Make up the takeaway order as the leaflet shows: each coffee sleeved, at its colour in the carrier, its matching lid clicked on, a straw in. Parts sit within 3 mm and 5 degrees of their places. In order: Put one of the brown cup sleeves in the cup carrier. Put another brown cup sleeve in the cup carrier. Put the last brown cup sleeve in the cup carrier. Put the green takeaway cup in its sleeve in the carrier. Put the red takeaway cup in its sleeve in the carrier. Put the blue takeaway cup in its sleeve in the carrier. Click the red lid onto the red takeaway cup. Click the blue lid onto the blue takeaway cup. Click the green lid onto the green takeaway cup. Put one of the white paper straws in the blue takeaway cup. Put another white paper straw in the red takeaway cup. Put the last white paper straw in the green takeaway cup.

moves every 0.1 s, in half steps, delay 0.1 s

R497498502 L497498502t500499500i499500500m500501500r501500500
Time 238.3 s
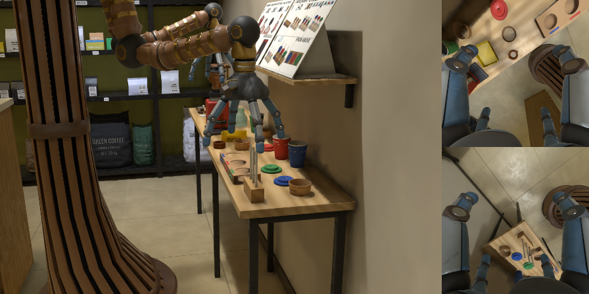C516 R516577546500600500469500595195t500390679i609500679m500609679r391500679e431521605 L493560756500600500530500405195t500610679i610500679m500390679r390500679e396522738

Rt500506500i494500500m500494500r506500500 L489502505t500494500i494500500m500506500r506500500
Rt500512500i489500500m500489500r511500500 L476510512502500499500t500488500i488500500m500512500r512500500
Rt500511500i489500500m500489500r511500500 L457520523504500495500t500489500i488500500m500512500r512500500
Rt500508500i489500500m500489500r511500500 L440528533505500494500t500491500i489500500m500511500r511500500
Rt500506500i489500500m500489500r511500500 L423536540505500494500t500494500i489500500m500511500r511500500
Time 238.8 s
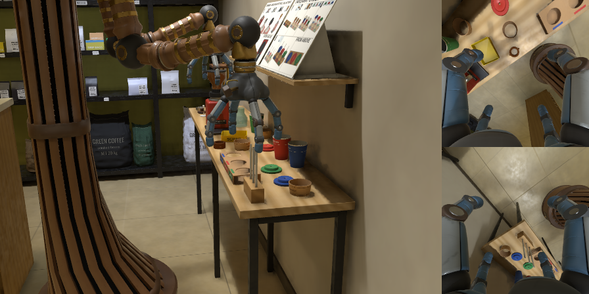C516 R516577546500600500469500595176t500402679i598500679m500598679r402500679e431521605 L487563760502600502530501405175t500597679i597500679m500403679r403500679e390523737

Rt500505500i489500500m500489500r511500500 L417540541508500494500t500495500i489500500m500511500r511500500
Rt500506500i489500500m500489500r511500500 L415542543508500494500t500495500i496500500m500504500r504500500
Rt500507500i489500500m500489500r511500500 L416542544508500494500t500493500i496500500m500504500r504500500
Rt500508500i489500500m500489500r511500500 L416540544507500493500t500497500i499500500m500501500r501500500
R498498501t500508500i489500500m500489500r511500500 L416542544507500493500t500495501i484500500m500516500r516500500
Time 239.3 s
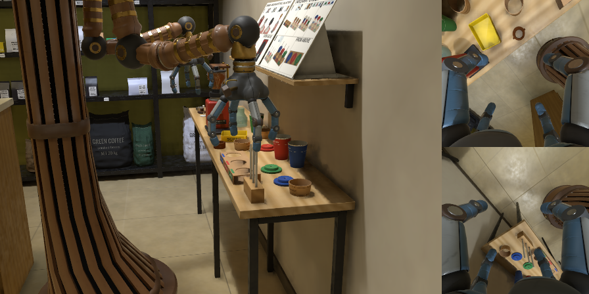C516 R516577546500600500469500595149t500412679i581500679m500581679r419500679e431521605 L466575772507599508530506405154t500588679i586500679m500414679r414500679e366523732

Rt500508500i489500500m500489500r511500500 L416542544508500494500t500501500i498500500m500502500r502500500
Rt500509500i489500500m500489500r511500500 L415542543508500494500t500498500i497500500m500503500r502500500
Rt500509500i488500500m500488500r512500500 L415540545510500493500t500498499i506500500m500494500r494500500
Rt500509500i490500500m500490500r510500500 L416540544509500491500
Rt500510500i495500500m500495500r505500500 L417540541507500493500
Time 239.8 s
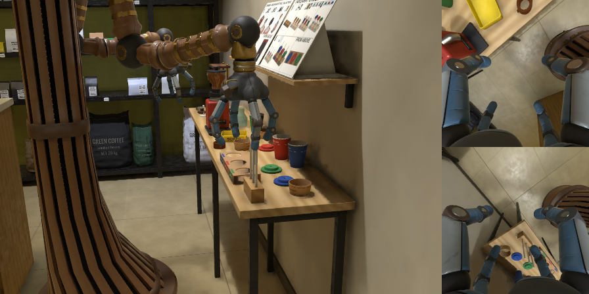C516 R516577546500600500469500595118t500426679i564500679m500564679r436500679e431521605 L443586784514598515531510405147t500585679i582500679m500418679r418500679e344519725

Rt500511500i496500500m500496500r504500500 L423538540508500494500
R498498501t500501499i497500499m500497499r503500499 L438530534507500495500e453480489
Rt500508499i484500497m500484497r516500497 L454522522505500497500
Rt500504500i499500500m500499500r501500500 L473514514
hold
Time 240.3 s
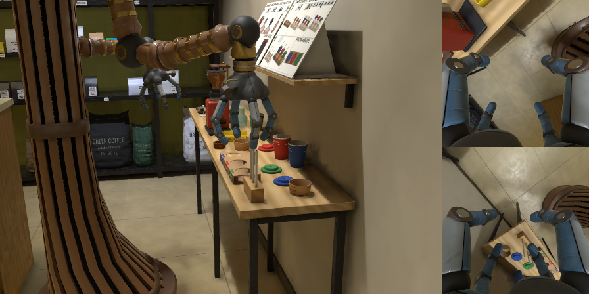C516 R516577546500600500469500595095t500438679i552500678m500552678r448500678e431521605 L427594792518596520531514406148t500584679i584500679m500416679r417500679e330513720

Rt500502500i507500501m500507501r493500501 L496500501
hold
hold
hold
hold
R494496502 L497500502
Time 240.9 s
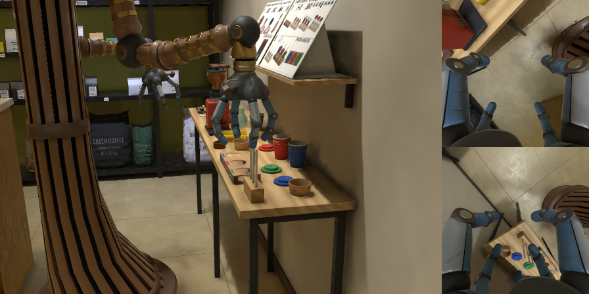C516 R516577546500600500469500595097t500441679i558500679m500558679r442500679e431521605 L426594793518596521531514406148t500584679i584500679m500416679r417500679e329513720

hold
hold
L496498501
hold
B501500499
B508498491
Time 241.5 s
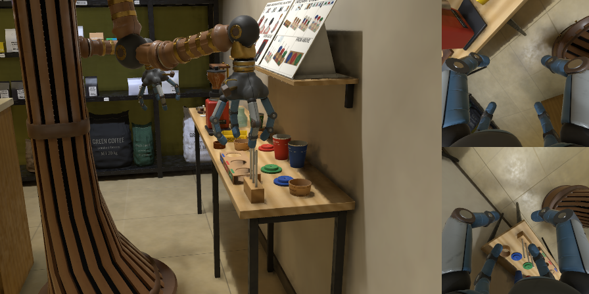C516 R515577546500600500469500595097t500441679i558500679m500558679r442500679e431521605 L426594793518596521531514406148t500584679i584500679m500416679r417500679e329513720

B520496476
B531493463
B536492458
B534493462
B525495472
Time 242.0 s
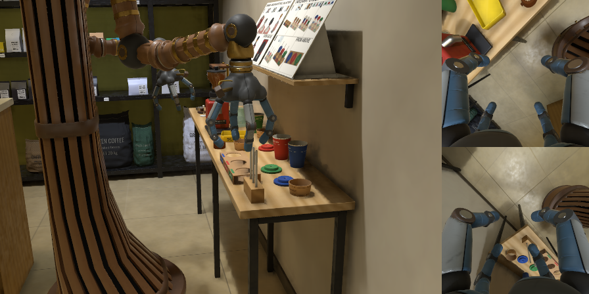C516 R514576534500600500479500598097t500441679i558500679m500558679r442500679e436521600 L449594788520596519522514403148t500584679i584500679m500416679r416500679e346513725

B511497487
hold
hold
hold
hold
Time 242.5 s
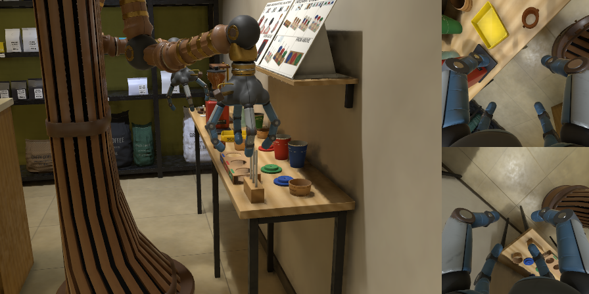C516 R513576527500600500484500599097t500441679i558500679m500558679r442500679e438521599 L461594784521596518517514403148t500584679i584500679m500416679r416500679e354512727

L514504500500500500500
L510502500
hold
hold
hold
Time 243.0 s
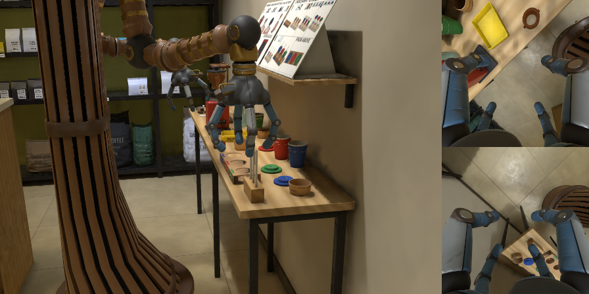C516 R515577528499600500484500599097t500441679i558500679m500558679r442500679e439521598 L463595785521596518517514403148t500584679i584500679m500416679r416500679e355513727

R494496502 L494500502
R500504503e502506499 L500506503e504508502
R501518502e502518499 L503518500e504520502
R501530502e502532499 L501532502e502532499
R498540501e500540500 L498542501e500540500
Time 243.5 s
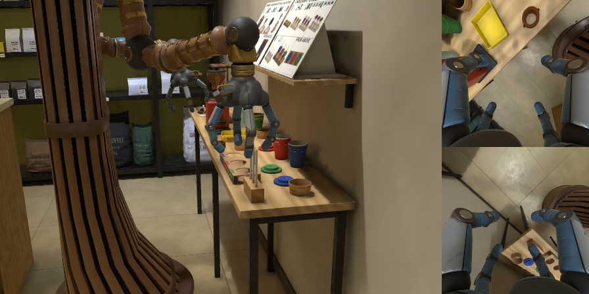C516 R514579528500600500484500599097t500441679i558500679m500558679r442500679e439523598 L462596785521596518517514403148t500584679i584500679m500416679r416500679e355514727

R497548502e498542501 L498550501e500542500
R496548501e498542501 L496548501e502542499
R496540501e500542500 L496542501e500542500
R498540501e500542500 L497542502e500542500
R498542501e500540500 L498544501e503542500
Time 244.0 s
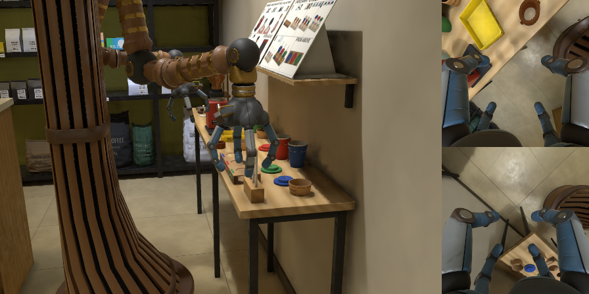C516 R514591528500600500484500599097t500441679i558500679m500558679r442500679e439534598 L462609785521596518517514403148t500584679i584500679m500416679r416500679e355526727

R498538501e500540500 L498540501e500540500
R498534501e500540500 L498538501e500540500
R498536501e500540500 L498538501e500540500
R497536502e500540500 L498538501e500540500
R497538502e500540500 L498538501e500540500
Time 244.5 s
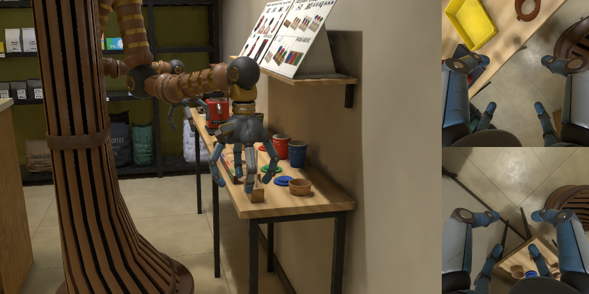C516 R514603528500600500484500599097t500441679i558500679m500558679r442500679e439545598 L463620785521596518517514403148t500584679i584500679m500416679r416500679e355537727

R497538500e502540499 L497538502e500540500
R497538500e502540499 L497540502e500540500
R498536501e500540500 L498538501e500540500
R500528503e502540499 L497532500e500540500
R498516501e502532499 L497518500e498532501
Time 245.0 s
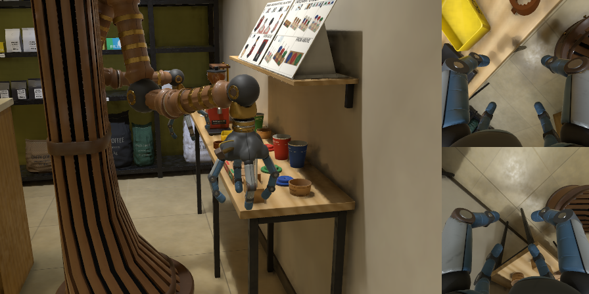C516 R514613527500600500484500599097t500441679i558500679m500558679r442500679e439556598 L462631785521596518517514403148t500584679i584500679m500416679r416500679e355548727

L498506501
hold
hold
hold
hold
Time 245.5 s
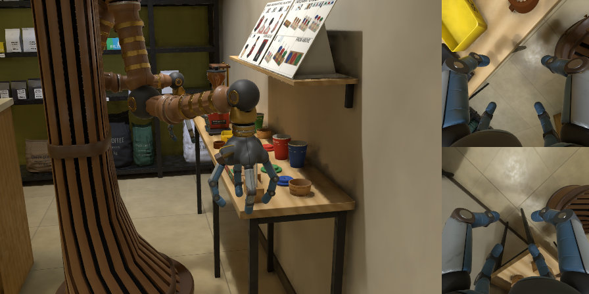C516 R514616527500600500484500599097t500441679i558500679m500558679r442500679e439560598 L462633785521596518517514403148t500584679i584500679m500416679r416500679e355552727

R509502513502504499500 Lt500493500i497500500m500503500r503500500
R521504527504512499500 Lt500488500i491500500m500508500r508500500
R537504545506520501500 Lt500487500i489500500m500511500r511500500
R551506559507524500500 Li489500500m500511500r511500500
R560506568509528499500 Li489500500m500511500r511500500
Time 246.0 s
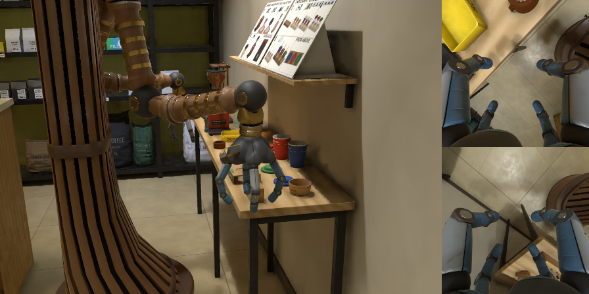C516 R520617535500600503495496600097t500441679i558500679m500558679r442500679e441560598 L462633785521596518517514403127t500571679i575500679m500425679r425500679e355552727

R563506573510532500500 Lt500497500i488500500m500512500r512500500
R565508574513532501500 Lt500492500i488500500m500512500r512500500
R565508574513532501500 Lt500490500i495500500m500505500r505500500
R563506576512532504500 Lt500495500i496500500m500504500r504500500
R562506578513532505500 Lt500499500
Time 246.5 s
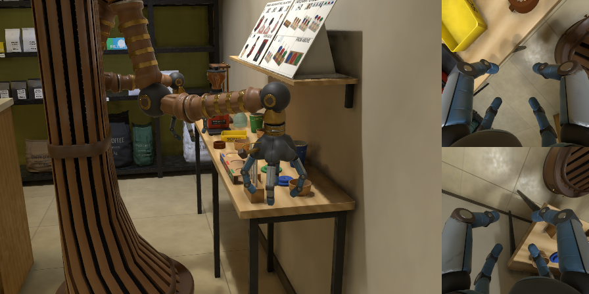C516 R539619555501599513525487596097t500441679i558500679m500558679r442500679e447559598 L462633785521596518517514403103t500561679i561500679m500439679r439500679e355552727

R561508577513532505500 Lt500495499i490500498m500510498r510500498
R560508575512530506500 Lt500498500i499500500m500501500r501500500
R558510576513530508500 Lt500495500i494500499m500506499r506500499
R555514579513532508500 Lt500501501i504500501m500496501r496500501
R550520578511530509500 Lt500501500i503500500m500497500r497500500
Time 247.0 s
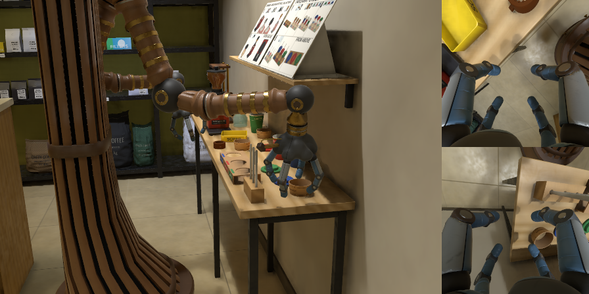C516 R556623576498597524554480582097t500441679i558500679m500558679r442500679e459555597 L462633785521596518517514403093t500557679i555500679m500445679r445500679e355552727

R547524577510530510500
R541526576508528511500
R534528569506526513500
R522524553506518508500
R513516535502510503500
